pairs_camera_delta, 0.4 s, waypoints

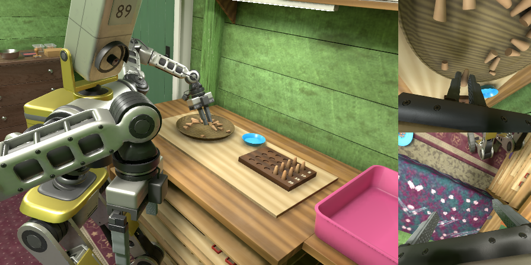R -102 166 523, -6 90 43, 23 -41 88, 110. L 38 -49 1390, 33 93 17, 78 -37 50, 16. Base. Camera 636, 6 -90 -43

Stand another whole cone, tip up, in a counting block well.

R: position x=+0 y=+1 z=+0 | L: position x=+60 y=+21 z=-34 rotation rx=+4.7 ry=+39.6 rz=+0.9 grip=-4
